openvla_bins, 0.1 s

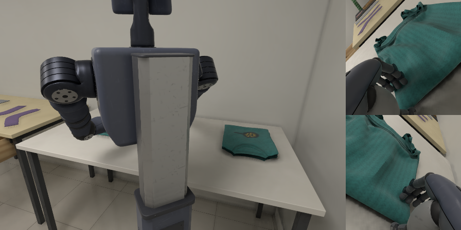R -221 46 1377, -14 92 38, -94 -24 23, 43, tips 15 18 125, 20 76 125, 4 76 125, -13 77 122, -27 79 110. L -289 116 1182, -13 90 41, 84 32 -44, 42, tips 15 -18 124, 21 -75 125, 4 -76 125, -13 -77 122, -28 -78 109. Base. Camera 539, 1 -94 -34

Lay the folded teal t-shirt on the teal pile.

128 129 128 128 128 128 114 128 128 128 128 128 128 128 128 128 128 128 128 128 128 128 128 129 129 128 128 128 113 128 128 128 128 128 128 128 128 128 128 128 128 128 128 128 128 128 128
